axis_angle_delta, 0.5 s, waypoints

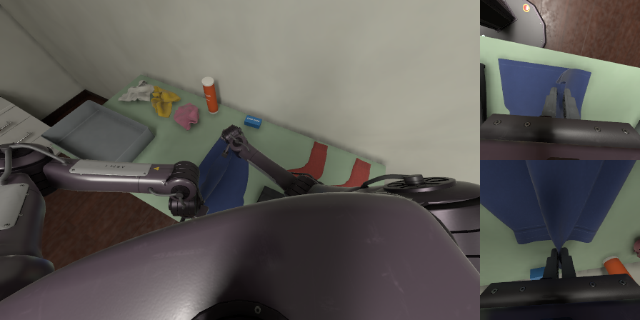R 611 -117 86, 47 -12 -87, 51 84 16, 5. L 267 123 180, 10 15 -98, 57 80 18, 10. Base. Head -15 62. Camera 115 -21 806, 45 -12 -88, -26 -97 0

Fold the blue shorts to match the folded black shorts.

right position: 0.1 0.2 0.0; rotation: -0.93 0.37 0.06 0.4; gripper: 0.0
left position: 0.0 0.3 0.0; rotation: -0.82 0.50 0.29 0.3; gripper: 0.6
base: 0.0 0.2 -0.1
head: 0.2 -0.1
